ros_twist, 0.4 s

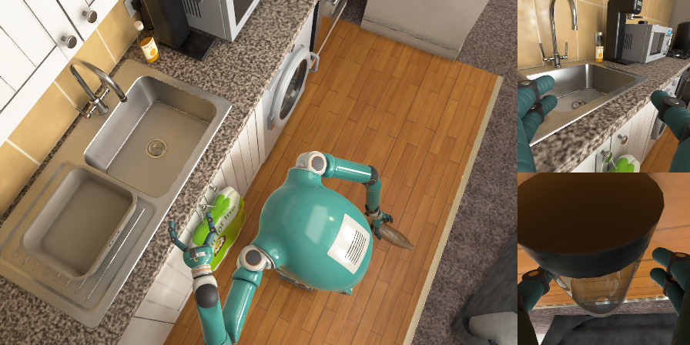R -311 -345 49, -52 6 -85, -12 -99 1, 99, tips 0 -59 146, 12 57 147, -12 57 147. L 362 253 1058, 67 -74 0, -74 -67 0, 99, tips 0 59 146, 12 -58 146, -12 -58 147. Camera -32 446 2315, 20 -32 -93, -89 -45 -4

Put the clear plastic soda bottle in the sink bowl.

right_twist: {linear: {x: -0.051, y: 0.009, z: -0.009}, angular: {x: -0.02, y: -0.18, z: -0.05}}
right_gripper: {position: 0.100}
right_thumb: {thumb_x: 0.000, thumb_y: 0.000, thumb_z: 0.000}
right_index: {index_x: 0.000, index_y: 0.000, index_z: 0.000}
right_middle: {middle_x: 0.000, middle_y: 0.000, middle_z: 0.000}
left_twist: {linear: {x: 0.000, y: 0.000, z: 0.000}, angular: {x: 0.00, y: 0.00, z: 0.00}}
left_gripper: {position: 0.100}
left_thumb: {thumb_x: 0.000, thumb_y: 0.000, thumb_z: 0.000}
left_index: {index_x: 0.000, index_y: 0.000, index_z: 0.000}
left_middle: {middle_x: 0.000, middle_y: 0.000, middle_z: 0.000}
